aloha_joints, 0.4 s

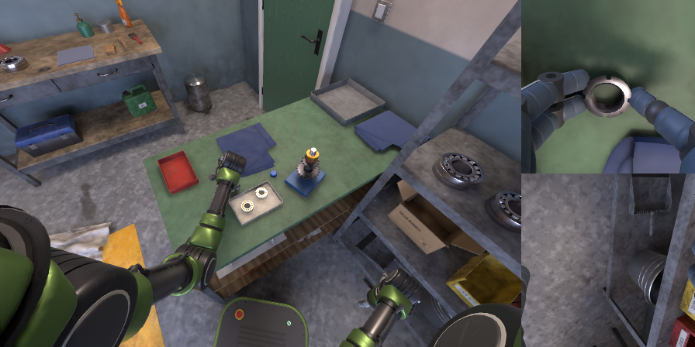R joints 41 -20 105 0 -100 0, 288 -399 722, 32 -27 -91, 68 -60 42, 126, tips 0 -75 146, 12 74 147, -12 74 147. L joints -5 15 86 -29 -72 -132, 608 222 836, 0 0 -100, 76 65 0, 31, tips 0 25 145, 12 -23 146, -12 -24 146. Torso joints 646. Base. Camera 105 11 1642, 58 9 -81, 15 -99 0
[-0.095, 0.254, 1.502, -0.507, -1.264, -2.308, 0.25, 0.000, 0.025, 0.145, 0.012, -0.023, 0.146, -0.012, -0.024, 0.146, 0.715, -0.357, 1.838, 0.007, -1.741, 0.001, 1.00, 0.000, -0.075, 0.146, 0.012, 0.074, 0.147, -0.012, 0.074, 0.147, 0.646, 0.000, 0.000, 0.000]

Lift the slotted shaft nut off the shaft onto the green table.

[-0.094, 0.253, 1.514, -0.504, -1.275, -2.315, 0.30, 0.000, 0.029, 0.145, 0.012, -0.027, 0.146, -0.012, -0.028, 0.146, 0.715, -0.357, 1.839, 0.007, -1.742, 0.001, 1.00, 0.000, -0.075, 0.146, 0.012, 0.074, 0.147, -0.012, 0.074, 0.147, 0.646, 0.000, 0.000, 0.000]
